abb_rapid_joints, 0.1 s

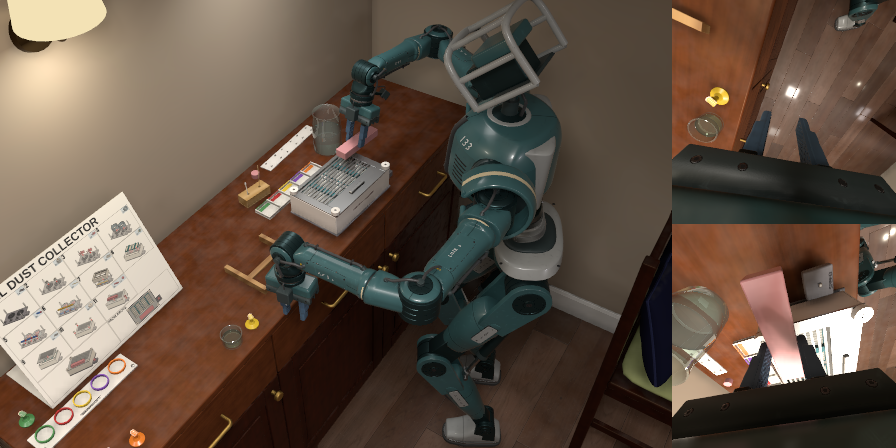R joints 89 60 -84 116 -88 82 -2, 430 -210 123, 12 19 -97, -85 52 0, 35. L joints 88 66 -87 88 89 -91 -84, 478 413 91, 0 1 -100, -96 27 0, 34. Torso joints 380. Base. Camera 169 1394 1359, 15 -70 -70, -99 -17 -4
T_ROB_R: MoveAbsJ [88.8,59.8,-83.6,116.2,-87.9,82.1,-2.2], vmax, fine, tool0;
T_ROB_R: g_MoveTo 34.9;
T_ROB_L: MoveAbsJ [88.0,66.4,-87.4,88.2,88.9,-90.8,-83.9], vmax, fine, tool0;
T_ROB_L: g_MoveTo 34.5;
Set_torso [379.8];
Set_base [0.0,0.0,0.0];

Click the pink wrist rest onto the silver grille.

T_ROB_R: MoveAbsJ [88.7,50.9,-83.5,114.6,-89.3,82.3,2.6], vmax, fine, tool0;
T_ROB_R: g_MoveTo 0.0;
T_ROB_L: MoveAbsJ [88.0,66.4,-87.4,88.3,88.9,-90.9,-83.9], vmax, fine, tool0;
